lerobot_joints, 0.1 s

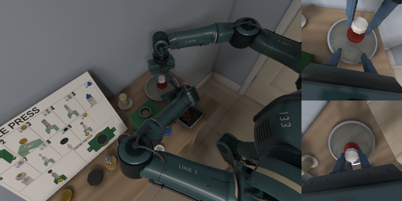R joints 99 -1 -103 48 -74 86 -105, 570 8 851, 0 0 -100, -46 -89 0, 38. L joints 92 29 -106 114 40 -64 85, 506 28 807, 65 -21 -73, -30 -96 1, 60. Torso joints 256. Base. Camera 200 394 1446, 44 -36 -82, -71 -70 -8
{"right_j1.pos": 98.7, "right_j2.pos": -1.4, "right_j3.pos": -103.1, "right_j4.pos": 47.9, "right_j5.pos": -74.3, "right_j6.pos": 86.2, "right_j7.pos": -105.0, "right_grip.pos": 34, "left_j1.pos": 92.1, "left_j2.pos": 28.5, "left_j3.pos": -106.4, "left_j4.pos": 114.2, "left_j5.pos": 40.5, "left_j6.pos": -64.2, "left_j7.pos": 85.4, "left_grip.pos": 54, "t1.pos": 256.0, "forward.pos": 0.0, "left.pos": 0.0, "turn_left.pos": 0.0}

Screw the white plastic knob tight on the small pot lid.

{"right_j1.pos": 98.6, "right_j2.pos": -1.7, "right_j3.pos": -103.3, "right_j4.pos": 47.2, "right_j5.pos": -74.1, "right_j6.pos": 86.3, "right_j7.pos": -102.1, "right_grip.pos": 0, "left_j1.pos": 91.7, "left_j2.pos": 27.9, "left_j3.pos": -106.9, "left_j4.pos": 113.2, "left_j5.pos": 41.0, "left_j6.pos": -64.2, "left_j7.pos": 84.9, "left_grip.pos": 55, "t1.pos": 255.5, "forward.pos": -0.1, "left.pos": 0.0, "turn_left.pos": 0.0}
